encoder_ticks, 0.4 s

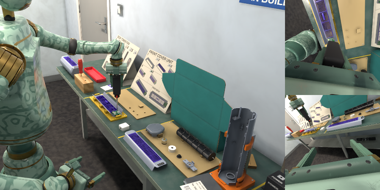R joints -33 33 2 102 -62 47 -116, 295 -255 74, 66 71 -25, 68 -71 -20, 110. L joints 58 42 -56 97 107 -124 -14, 482 247 194, -1 0 -100, 98 -20 0, 42. Torso joints 374. Base. Camera 279 -1115 814, 22 87 -44, 97 -24 2
1669,2424,2067,3209,1343,2581,726,110,2707,2521,1416,3149,3270,635,1894,42,374,0,0,2048

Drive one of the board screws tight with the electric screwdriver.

1669,2424,2067,3210,1343,2581,726,110,2711,2526,1411,3153,3270,644,1946,32,374,0,0,2048
